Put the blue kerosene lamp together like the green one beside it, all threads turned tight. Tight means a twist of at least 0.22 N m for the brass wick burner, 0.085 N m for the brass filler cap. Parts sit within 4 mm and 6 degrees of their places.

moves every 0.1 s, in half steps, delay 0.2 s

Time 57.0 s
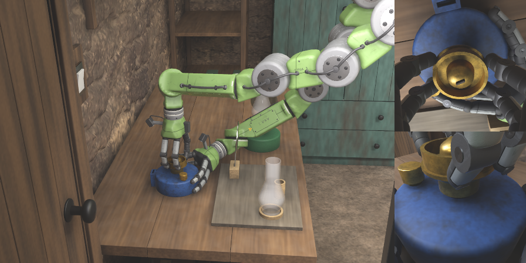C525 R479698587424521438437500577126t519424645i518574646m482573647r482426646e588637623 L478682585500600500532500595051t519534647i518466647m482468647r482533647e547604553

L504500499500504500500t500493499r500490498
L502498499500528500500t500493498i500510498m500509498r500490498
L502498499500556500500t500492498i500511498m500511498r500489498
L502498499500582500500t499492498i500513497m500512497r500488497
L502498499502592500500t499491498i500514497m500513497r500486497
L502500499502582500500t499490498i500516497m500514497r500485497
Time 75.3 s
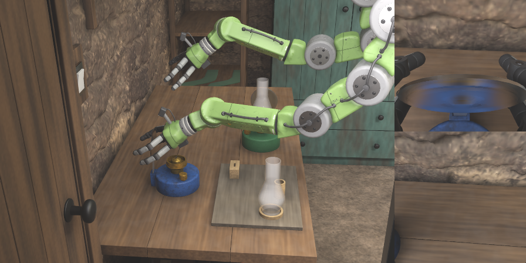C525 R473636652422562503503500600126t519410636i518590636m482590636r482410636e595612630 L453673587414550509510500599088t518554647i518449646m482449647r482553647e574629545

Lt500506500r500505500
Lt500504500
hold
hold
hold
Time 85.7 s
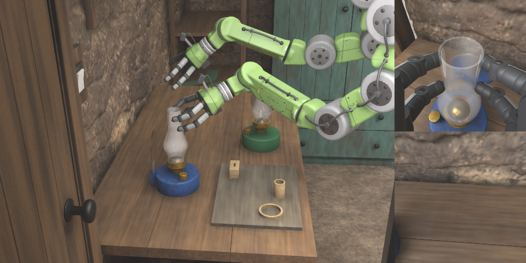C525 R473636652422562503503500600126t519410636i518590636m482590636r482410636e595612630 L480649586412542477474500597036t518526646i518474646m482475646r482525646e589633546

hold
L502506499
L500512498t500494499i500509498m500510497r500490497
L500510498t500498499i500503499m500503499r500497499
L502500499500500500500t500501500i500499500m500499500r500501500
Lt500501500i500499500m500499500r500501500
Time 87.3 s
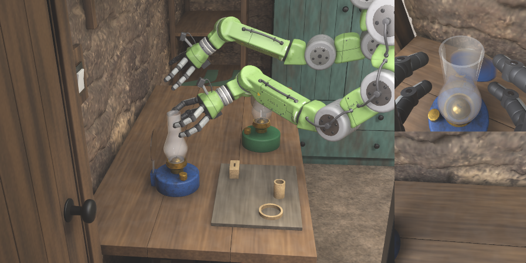C525 R473636652422562503503500600126t519410636i518590636m482590636r482410636e595612630 L480651586412542477475500597071t518543646i518457646m482457647r482543647e589634546

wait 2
L535482506
L572464517500500498500
L597444523502500490500
L599432524504500482500
L582432519505500481500
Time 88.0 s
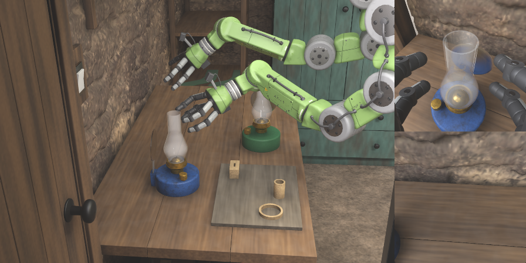C525 R473636652422562503503500600126t519410636i518590636m482590636r482410636e595612630 L489647588413544477475500597072t518544646i518456646m482456646r482544646e592634545

L554446513504500484500
L527470506502498490500
L510488500
hold
hold
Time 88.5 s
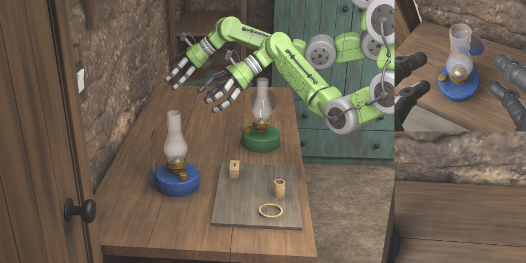C525 R473636652422562503503500600126t519410636i518590636m482590636r482410636e595612630 L504635592419554479475500597072t518544646i518456646m482456646r482544646e595630546

hold
hold
hold
hold
hold
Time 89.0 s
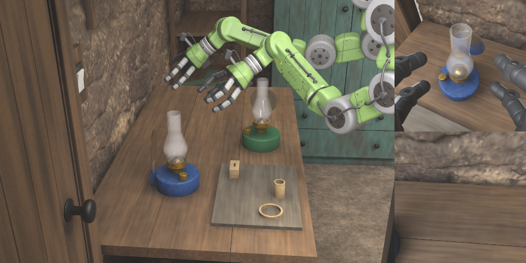C525 R473636652422562503503500600126t519410636i518590636m482590636r482410636e595612630 L504634592419555478474500597072t518544646i518456646m482456646r482544646e595630547

hold
hold
hold
hold
hold
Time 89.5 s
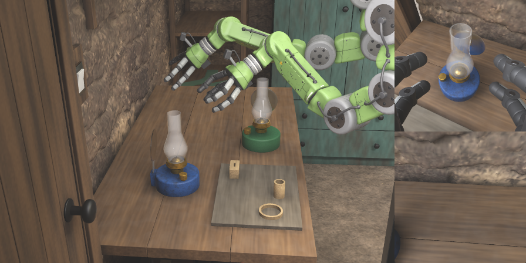C525 R473636652422562503503500600126t519410636i518590636m482590636r482410636e595612630 L504634592419555478474500597072t518544646i518456646m482456646r482544646e595630547

hold
hold
hold
hold
hold
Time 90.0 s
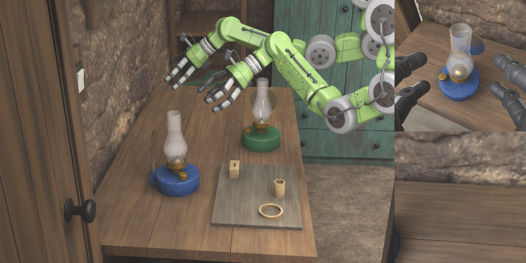C525 R473636652422562503503500600126t519410636i518590636m482590636r482410636e595612630 L504634592419555478474500597072t518544646i518456646m482456646r482544646e595630547

done
